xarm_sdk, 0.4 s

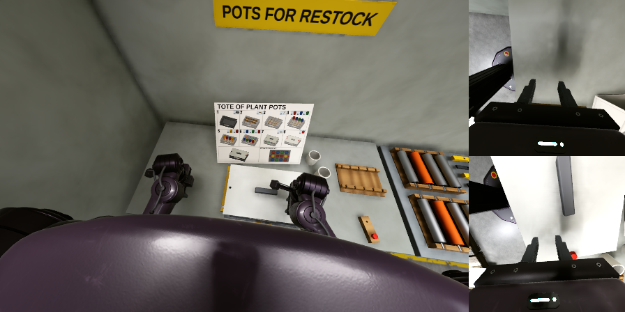R 300 -179 115, 0 0 -100, 99 -13 0, 34. L 314 227 112, 0 0 -100, 100 0 0, 45. Base. Camera 120 6 753, 50 7 -86, 13 -99 0
right.set_servo_cartesian([299.5, -178.7, 115.0, -180.0, -0.2, 82.3])
right.set_gripper_position(264)
left.set_servo_cartesian([314.0, 227.4, 111.8, 179.9, -0.2, 89.8])
left.set_gripper_position(351)
base.move(0.0, 0.0, 0.0)

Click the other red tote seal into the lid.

right.set_servo_cartesian([298.7, -176.6, 115.6, -180.0, -0.1, 82.3])
left.set_servo_cartesian([313.4, 229.6, 111.5, 179.8, -0.1, 89.8])
base.move(-0.1, 0.8, 0.0)
